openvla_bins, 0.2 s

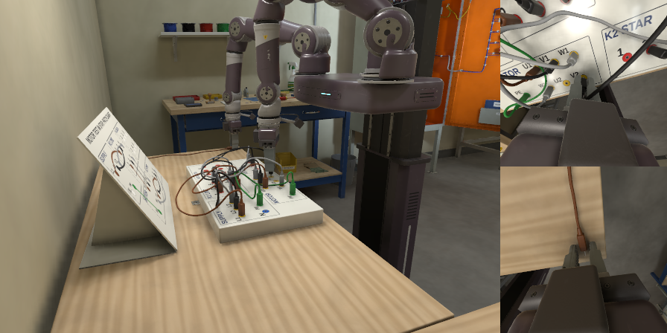R -72 -91 1501, 3 95 31, -31 -29 91, 24. L 61 0 1016, 4 95 30, 20 -30 93, 12. Base. Camera 1210, -3 -95 -31

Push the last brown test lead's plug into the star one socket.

128 128 128 128 128 128 64 128 128 128 128 128 128 0 128 128 128
